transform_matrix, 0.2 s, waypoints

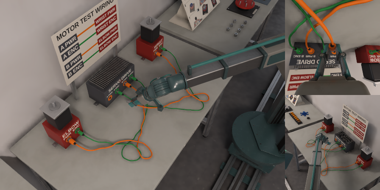R 920 140 79, 54 -29 -79, 47 88 0, 19. Base. Camera 920 973 1152, -3 -63 -77, -100 6 0
matrix: -0.696 0.472 0.542 0.920 0.369 0.882 -0.294 0.140 -0.616 -0.005 -0.788 0.079; gripper: 0.019
base: 0.000 0.000 0.000

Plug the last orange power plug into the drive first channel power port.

matrix: -0.614 0.620 0.488 0.965 0.485 0.785 -0.386 0.140 -0.622 0.000 -0.783 0.063; gripper: 0.000
